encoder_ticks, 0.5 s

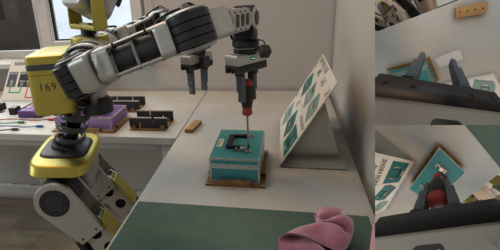R joints 111 25 -102 91 -72 87 116, 459 -82 245, 2 -1 -100, -80 -60 -1, 29. L joints 108 57 -100 127 101 -88 24, 340 201 201, 0 0 -100, 71 71 0, 52. Torso joints 350. Base. Camera 281 -1114 552, 1 94 -34, 100 -3 -6
3312,2330,890,3081,1229,3043,3373,29,3276,2700,909,3498,3193,1042,2322,52,350,0,0,2048

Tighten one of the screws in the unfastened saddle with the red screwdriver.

3345,2318,839,3074,1267,3012,3779,0,3276,2700,909,3497,3193,1042,2321,52,350,0,0,2048
